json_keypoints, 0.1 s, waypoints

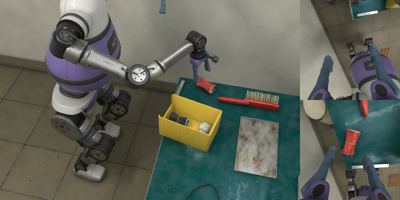R 603 -2 96, 19 5 -98, -48 -87 -14, 71. L 395 111 382, 0 0 -100, 0 -100 0, 100. Camera 716 -1419 1423, -17 66 -73, 97 24 -1
{"right": {"points": [580.2, -8.1, 213.1, 625.4, 37.7, 102.0, 581.5, -41.2, 89.1]}, "left": {"points": [394.8, 110.7, 501.8, 394.7, 50.7, 381.8, 394.8, 170.7, 381.8]}}

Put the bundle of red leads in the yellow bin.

{"right": {"points": [593.7, -11.0, 193.6, 639.3, 34.3, 82.5, 595.5, -44.8, 69.8]}, "left": {"points": [395.5, 110.6, 502.3, 395.4, 50.6, 382.3, 395.5, 170.6, 382.3]}}
